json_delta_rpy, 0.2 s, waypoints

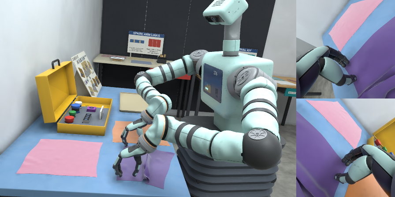R 425 35 21, 1 0 -100, 99 -14 0, 33, tips 13 17 105, 18 62 106, 3 62 105. L 462 242 21, 0 0 -100, -99 15 0, 32, tips 13 -17 104, 18 -62 105, 4 -62 105. Base. Camera 566 955 488, -19 -94 -28, -98 17 11

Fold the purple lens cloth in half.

{"right": {"position": {"x": 1.2, "y": -0.8, "z": -4.7}, "rotation": {"roll": -0.1, "pitch": 0.1, "yaw": 0.0}, "grip": 0.41, "thumb": {"thumb_x": -0.2, "thumb_y": -0.5, "thumb_z": 0.1}, "index": {"index_x": -0.1, "index_y": 0.7, "index_z": -0.3}, "middle": {"middle_x": 0.1, "middle_y": 0.8, "middle_z": -0.1}}, "left": {"position": {"x": 2.1, "y": 0.5, "z": -4.4}, "rotation": {"roll": 0.0, "pitch": -0.1, "yaw": 0.0}, "thumb": {"thumb_x": -0.1, "thumb_y": -0.1, "thumb_z": 0.3}, "index": {"index_x": -0.1, "index_y": 0.4, "index_z": 0.0}, "middle": {"middle_x": 0.3, "middle_y": 0.0, "middle_z": 0.3}}, "base": {"forward": 0.0, "left": 0.1, "turn_left": 0.0}}
